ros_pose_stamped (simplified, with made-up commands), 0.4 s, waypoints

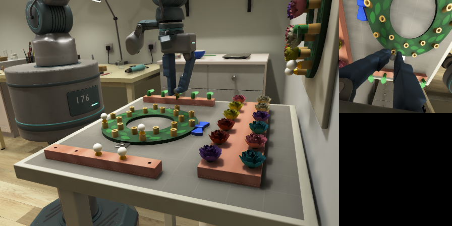R 581 -36 866, 0 0 -100, -100 -6 0, 13. Camera 942 -617 1024, -52 80 -31, 84 53 -5
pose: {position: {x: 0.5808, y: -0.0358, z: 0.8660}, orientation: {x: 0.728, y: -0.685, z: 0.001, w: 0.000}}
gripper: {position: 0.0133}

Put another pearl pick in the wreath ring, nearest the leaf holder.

pose: {position: {x: 0.5787, y: -0.0323, z: 0.8600}, orientation: {x: 0.729, y: -0.684, z: 0.000, w: -0.002}}
gripper: {position: 0.0087}
